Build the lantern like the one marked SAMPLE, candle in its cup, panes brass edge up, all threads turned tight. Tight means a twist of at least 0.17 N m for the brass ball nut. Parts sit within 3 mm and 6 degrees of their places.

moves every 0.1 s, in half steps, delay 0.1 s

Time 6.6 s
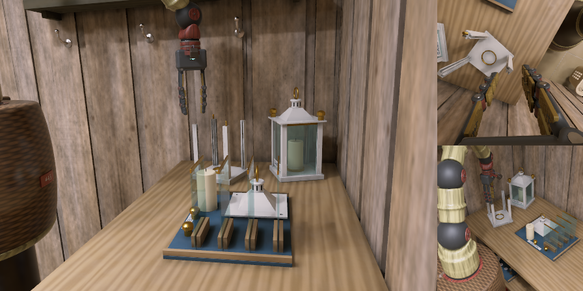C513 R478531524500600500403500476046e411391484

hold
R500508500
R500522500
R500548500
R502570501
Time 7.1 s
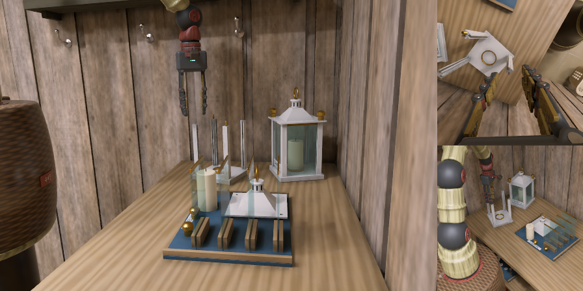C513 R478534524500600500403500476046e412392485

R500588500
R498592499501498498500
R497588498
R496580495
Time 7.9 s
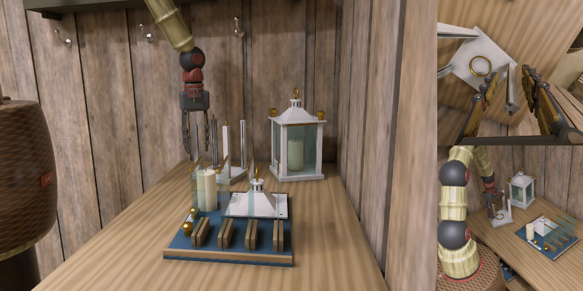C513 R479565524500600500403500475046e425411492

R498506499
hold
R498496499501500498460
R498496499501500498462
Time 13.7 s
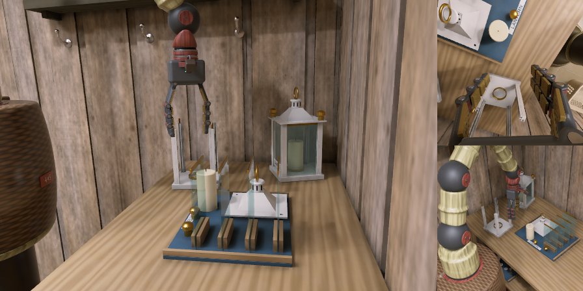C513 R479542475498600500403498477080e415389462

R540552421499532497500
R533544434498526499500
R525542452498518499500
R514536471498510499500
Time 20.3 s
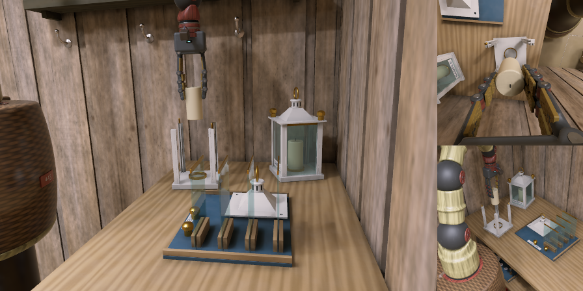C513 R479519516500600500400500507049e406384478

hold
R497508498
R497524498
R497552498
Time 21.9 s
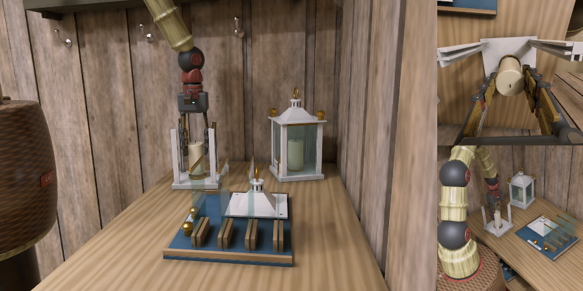C513 R479565517500600500400500507049e424410488

R499512497
R499504497e521512507
hold
R497498498
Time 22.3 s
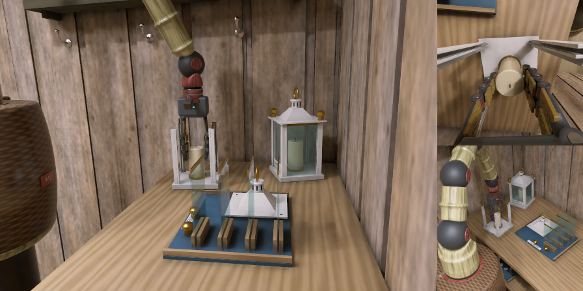C513 R479568517500600500400500507049e426412488

Re517506507
hold
hold
hold
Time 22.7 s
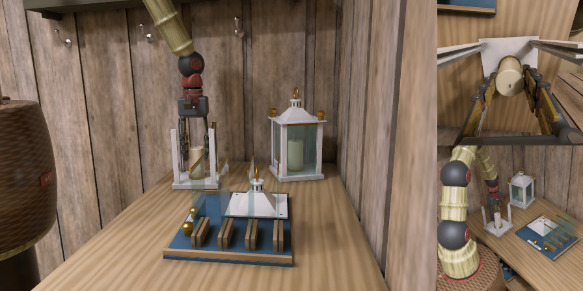C513 R479568517500600500400500507049e426411489

R497500498502500501515
hold
hold
hold
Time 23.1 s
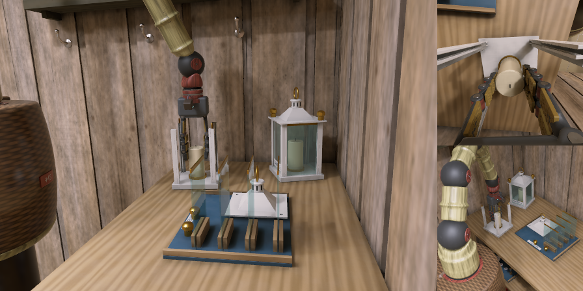C513 R479568517500600500400500507049e426411488

hold
hold
R499494497
hold
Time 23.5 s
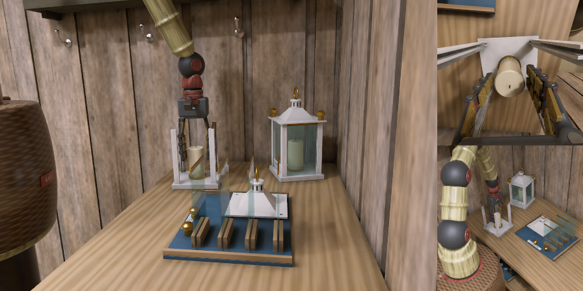C513 R479568517500600500400500507064e426412488

R499488497
R498476499
R498452499
R497426498
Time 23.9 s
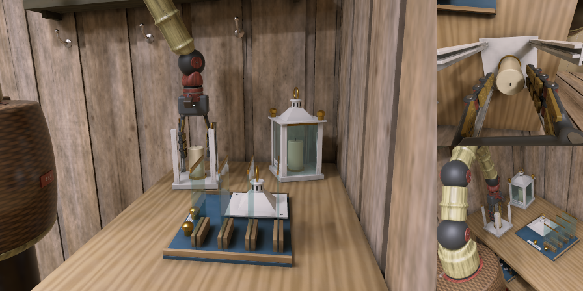C513 R479565517500600500400500507064e426411488

R497400496
R499388497
R498392495499500502462
R500404491
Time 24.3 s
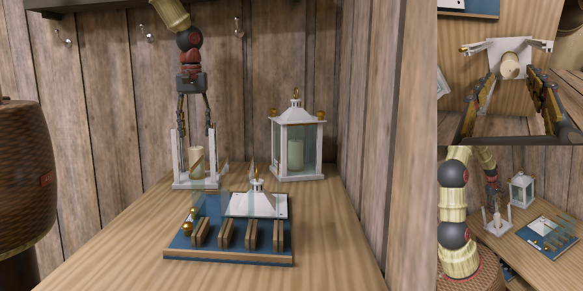C513 R479546516500600501400500507064e419399484

R501426470
R502450444499502502500
R504472415500504500500
R507486394500504500500
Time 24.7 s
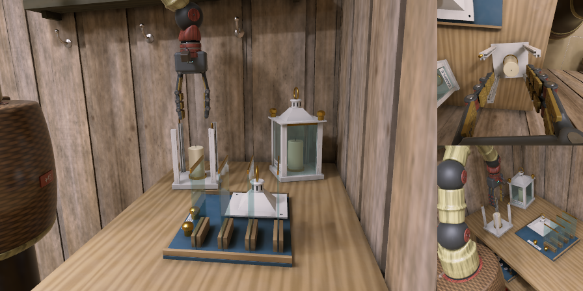C513 R480533509499600500400499508060e412390478

R507496382500504500500
R509498379498504499500
R506502379497504501500
R507500382497504501500
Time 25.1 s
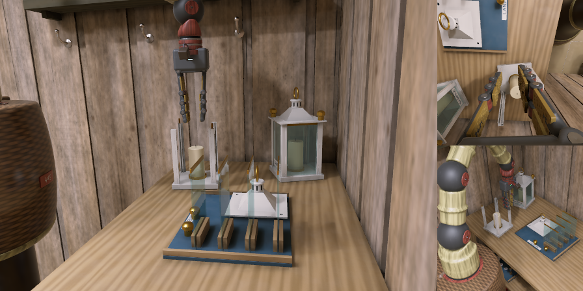C513 R482533486500600501401500510027e412387467

R507504382500504500500
R508504380498504499500
R507506378498504499500
R508506380498504499500
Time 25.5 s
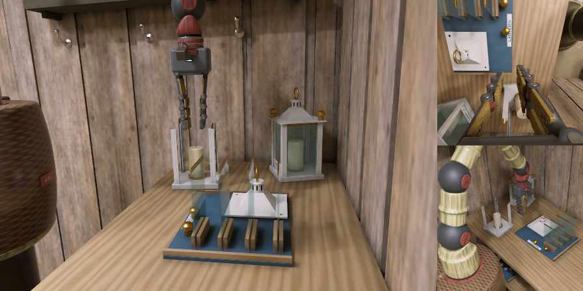C513 R483534462499600501401499513026e413387456

R508506380498504499500
R508506380497504501500
R507504385
R508502392498504499500
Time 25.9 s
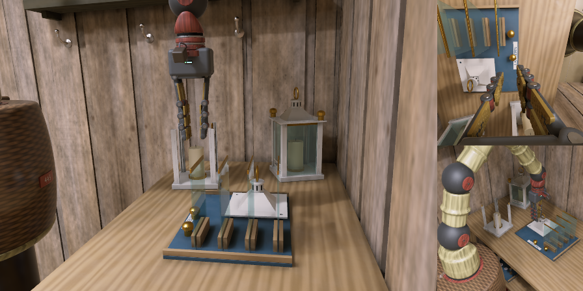C513 R485536439499600501401499516026e415388444

R506502407
R505510425498502499500
R502516451
R500518475
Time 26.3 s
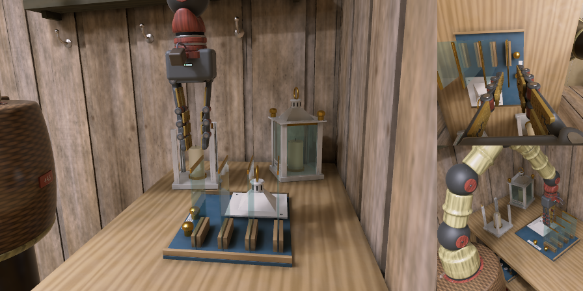C513 R487538421500600501402499518026e417390435

R499512493
hold
R497498501
hold
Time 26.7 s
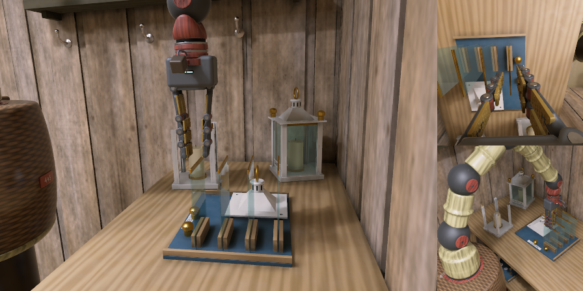C513 R487540419500600500402500518026e419392433

hold
hold
hold
R499498502
hold
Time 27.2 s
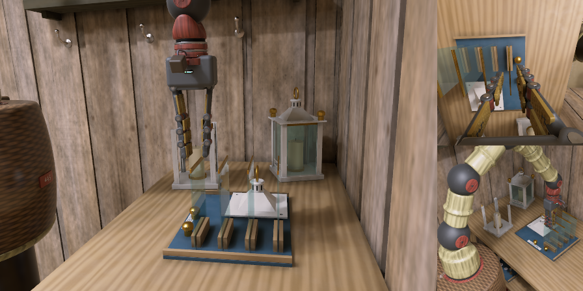C513 R487540419500600500402500518026e419392433

hold
R497496501
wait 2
R497510501
R499526502500502500500
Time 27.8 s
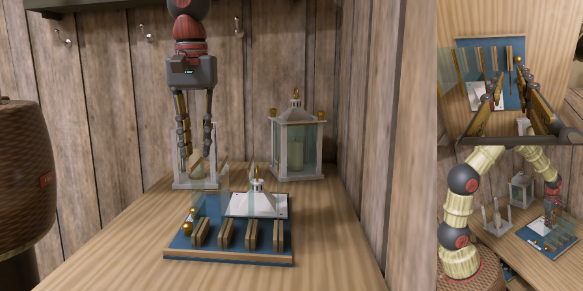C513 R487540419500600500402500518026e419392433

R497548501
R500558500
R496558500
R498544499501500498474
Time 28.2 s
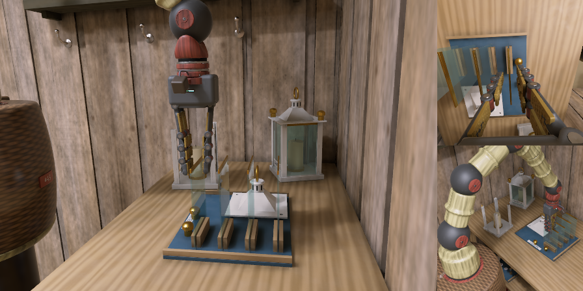C513 R487551419499600500402499519026e423398432

R496528500
R496518500
R497508501498500499500
hold
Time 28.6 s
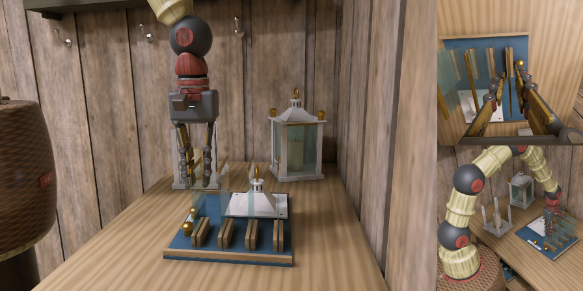C513 R487557419500600501402500519016e426402431

hold
R497496501
hold
hold
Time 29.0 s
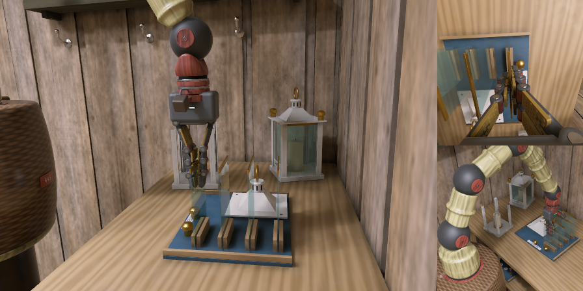C513 R487557419500600500402500519003e427402431

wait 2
R497482501
R497466501
R499438502
R496420507
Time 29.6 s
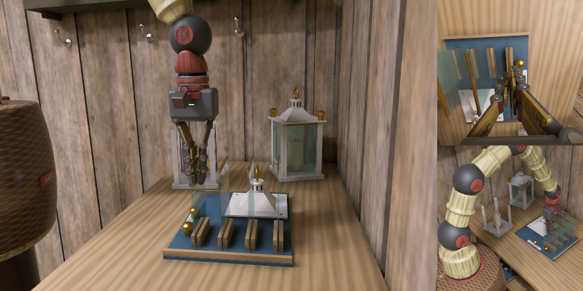C513 R487555419500600500402500518003e425401432

R492410530500498500500
R485416556
R479424582500496500500
R476434596
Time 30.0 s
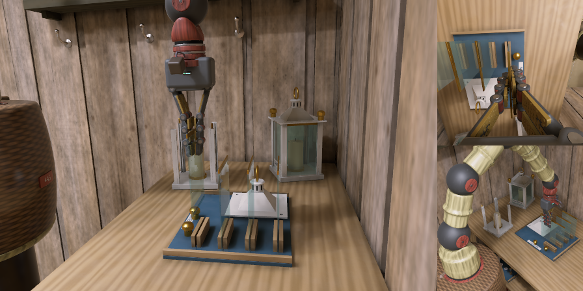C513 R486539425501600500402501518003e417390436

R474440603501496503500
R474442603501496503500
R474440603502496501500
R473440602502496501500
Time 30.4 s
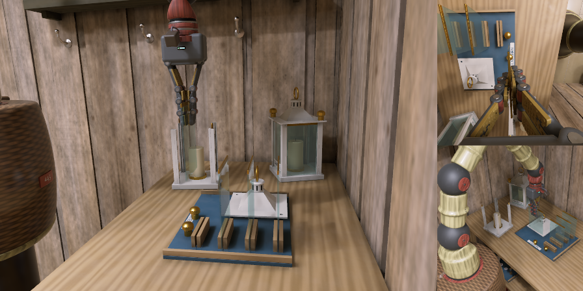C513 R481527445500600499401500515003e408382446

R474440600502496501500
R475442601502496501500
R474446603503496499500
R472450606502496501500
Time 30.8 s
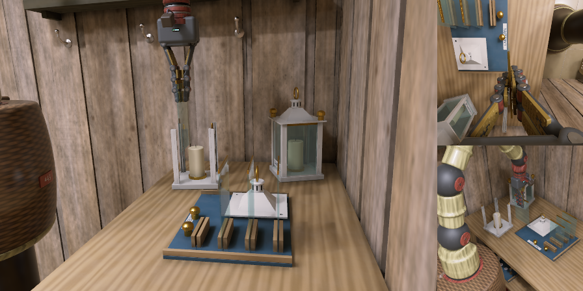C513 R476515465500600499401500513003e398376455

R474454607502496501500
R475460610502496501500
R474466612502496501500
R472470611502496501500
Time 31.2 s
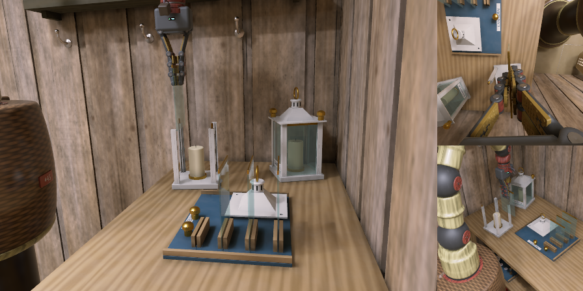C513 R471507487500600499401500510003e392373462

R472476606503496499500
R476482596503496499500
R480494580
R484504562
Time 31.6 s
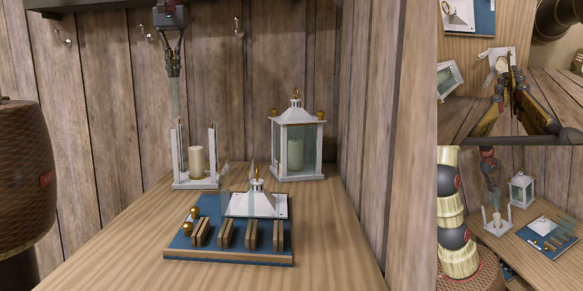C513 R466502509500600499400501507003e389373469

R491512536
R496512516
R496508503
hold
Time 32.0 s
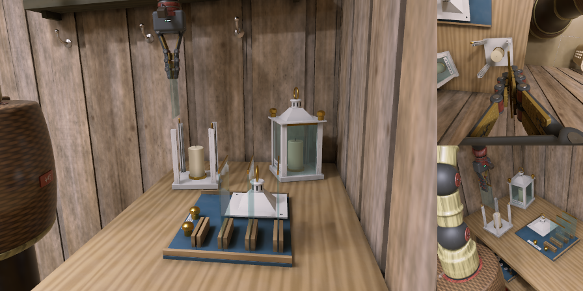C513 R465505518500600500400500507003e391375473

hold
hold
hold
hold
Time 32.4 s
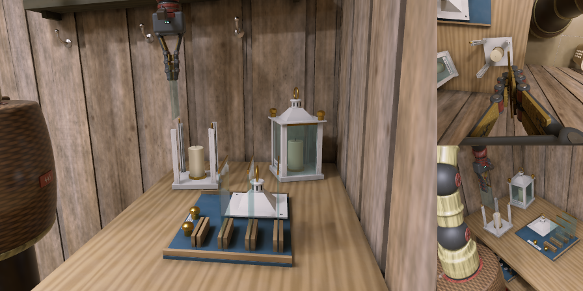C513 R464505518500600500400500507003e391375473

R497496496
R497496494
hold
hold
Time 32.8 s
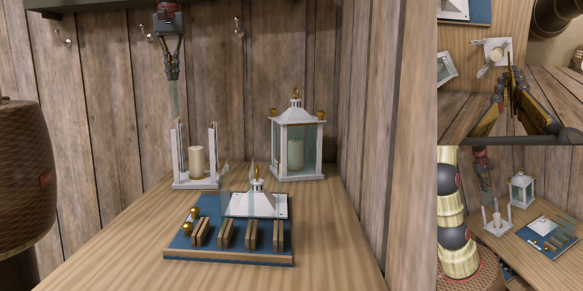C513 R464505518500600500400500507003e391375473

hold
hold
R499506497
R497516496502498501500
R497522496
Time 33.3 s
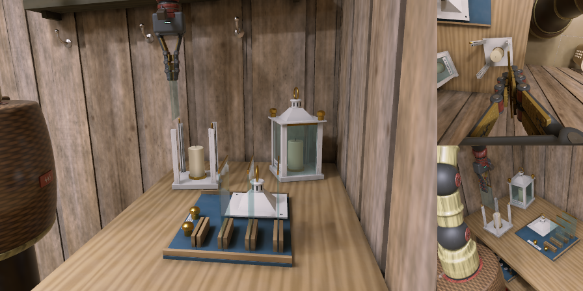C513 R464506518500600500400500507003e391375473

R499518497
R497516498
R497516498
R497520498
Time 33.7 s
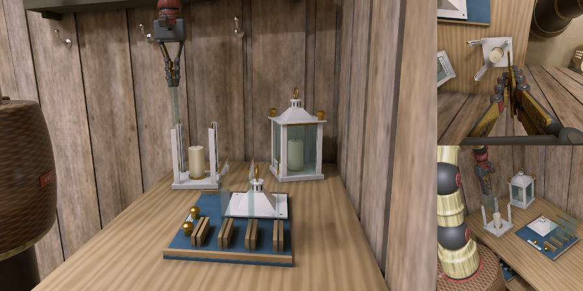C513 R465511518499600501400499506003e393377474

R497526498
R497546496
R497566496
R497584496
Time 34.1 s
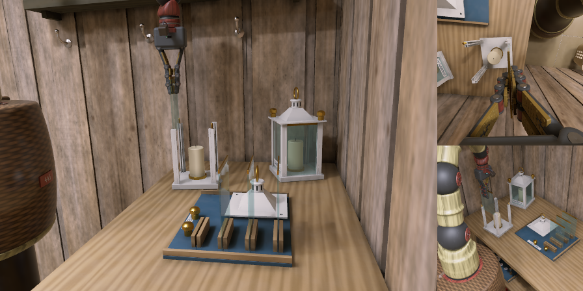C513 R464517518499600500400499506003e396379476

R497590498
R497592498
R497588498
R497578498
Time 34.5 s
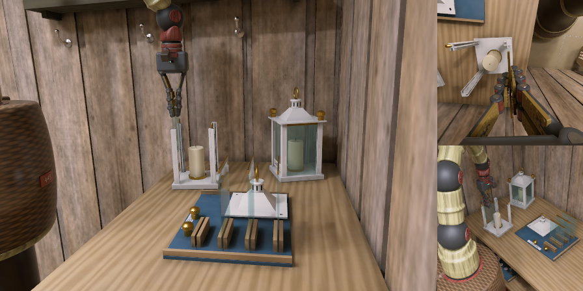C513 R464536518499600500400499506003e405388481

R497566498
R497550498
R497536496
R497522496
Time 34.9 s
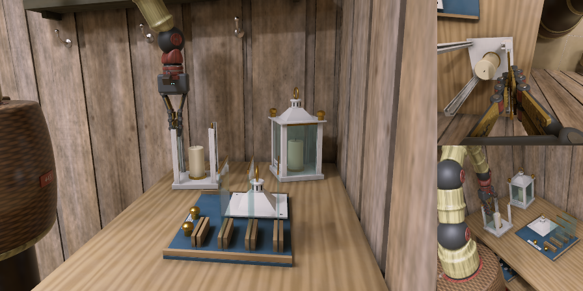C513 R464551518499600500400499506003e412396485

R497514496500500500520
hold
R497500498
hold
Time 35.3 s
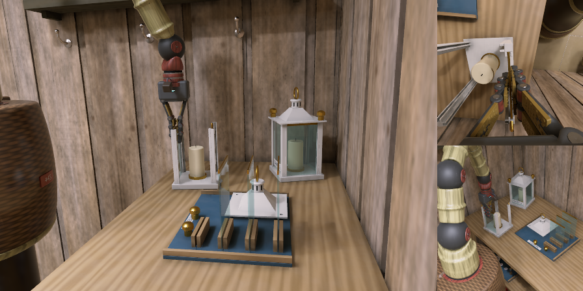C513 R464555518499600500400499506003e414399486

hold
hold
hold
hold
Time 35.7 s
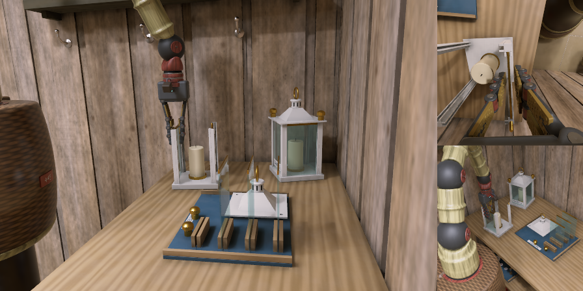C513 R464555518499600500400499506021e414399487

hold
hold
R499484497
R499468497
R498440499
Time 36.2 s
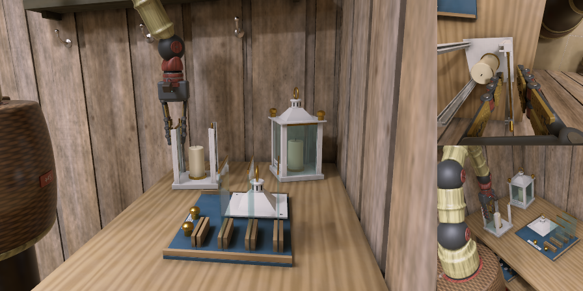C513 R464554518499600500400499506026e413398486

R497420496
R501412494
R503422483500502500500
R513442461
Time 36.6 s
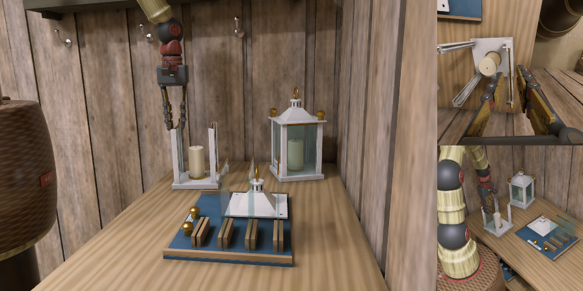C513 R464541517500600501400500506026e407390482

R522462437500502500500
R530482409499504502500
R536492396
R538498388500504500500
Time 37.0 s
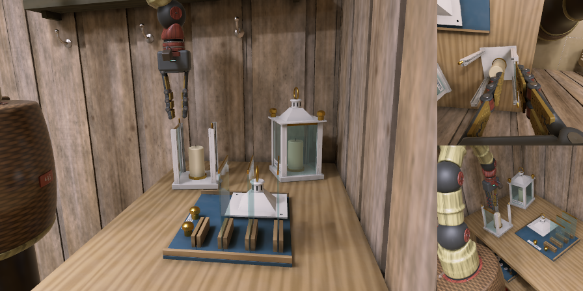C513 R468533506500600501400500508026e405385475

R538500388498504499500
R535500389498504499500
R537500390498504499500
R537502390498504499500
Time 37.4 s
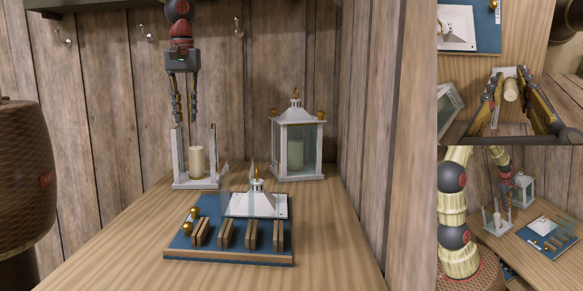C513 R476533484499600501401499511026e409386464

R538504388498504499500
R538504388498504499500
R540504389498504499500
R540506389498504499500
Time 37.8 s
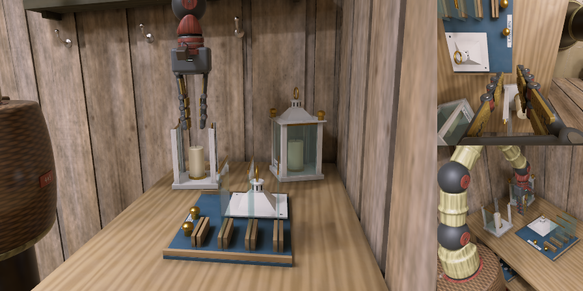C513 R484534462499600501401499513026e414387454

R540506389
R537504390498504499500
R537500390
R536500396497504496500
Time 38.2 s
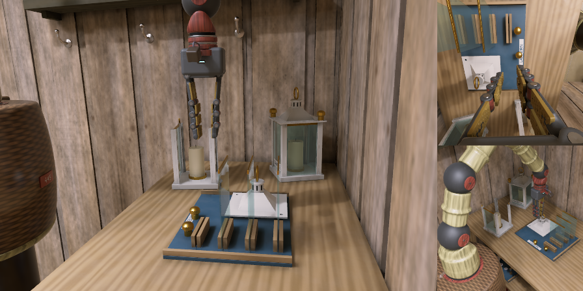C513 R492536440499600501401499516026e419391443

R532502406
R526506425498504499500
R518512444
R509516468
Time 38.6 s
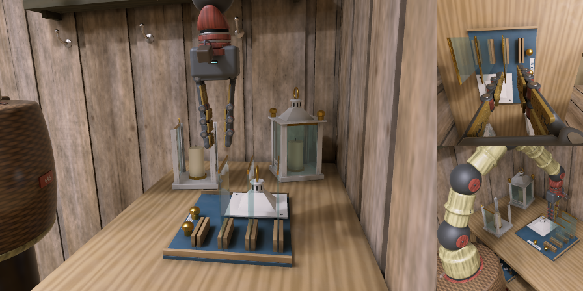C513 R499536421500600501402500518026e423396434

R502514488
R499508497
hold
Re514498499
